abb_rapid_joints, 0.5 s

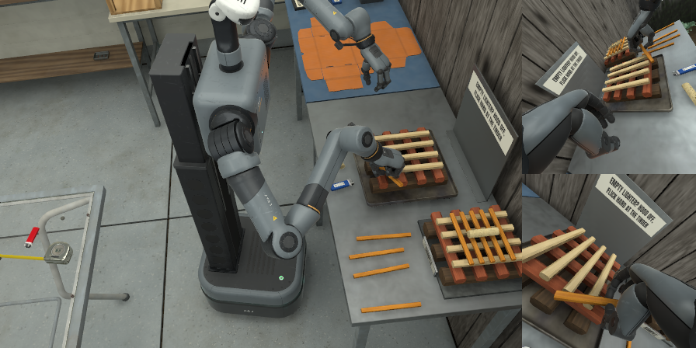R joints 26 41 -45 129 19 -86 53, 507 -78 939, 2 0 -100, 98 20 2, 0, tips 17 34 107, 25 56 109, 6 45 64, -13 42 57. L joints 67 113 -78 141 92 -32 6, 463 266 1004, 1 0 -100, -77 63 -1, 25, tips 17 -26 124, 25 -67 125, 6 -68 124, -13 -40 67. Torso joints 664. Base. Camera 350 -1026 2100, -16 61 -77, 99 14 -9
T_ROB_R: MoveAbsJ [26.2,41.3,-44.6,128.8,19.5,-85.8,53.0], vmax, fine, tool0;
T_ROB_R: g_MoveTo 0.2;
T_ROB_R: Set_thumb [16.6,33.5,106.9];
T_ROB_R: Set_index [24.7,55.6,109.0];
T_ROB_R: Set_middle [5.6,44.8,64.0];
T_ROB_R: Set_ring [-13.5,42.0,56.6];
T_ROB_L: MoveAbsJ [66.8,112.8,-77.7,140.5,91.6,-32.0,5.8], vmax, fine, tool0;
T_ROB_L: g_MoveTo 24.7;
T_ROB_L: Set_thumb [16.7,-26.2,123.6];
T_ROB_L: Set_index [25.3,-67.1,124.7];
T_ROB_L: Set_middle [5.6,-67.6,124.3];
T_ROB_L: Set_ring [-13.1,-40.0,66.5];
Set_torso [664.3];
Set_base [0.0,0.0,0.0];

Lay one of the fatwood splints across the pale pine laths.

T_ROB_R: MoveAbsJ [36.9,20.8,-56.1,115.9,5.4,-105.1,75.2], vmax, fine, tool0;
T_ROB_R: g_MoveTo 0.0;
T_ROB_R: Set_thumb [18.5,39.2,104.6];
T_ROB_R: Set_index [24.7,49.8,106.2];
T_ROB_R: Set_middle [5.6,44.9,63.9];
T_ROB_R: Set_ring [-13.2,41.3,57.0];
T_ROB_L: MoveAbsJ [66.8,112.7,-77.6,140.7,91.2,-32.1,6.2], vmax, fine, tool0;
T_ROB_L: g_MoveTo 24.9;
T_ROB_L: Set_thumb [16.8,-26.0,123.6];
T_ROB_L: Set_index [25.1,-67.2,124.7];
T_ROB_L: Set_middle [5.6,-67.0,124.2];
T_ROB_L: Set_ring [-13.3,-40.0,65.8];
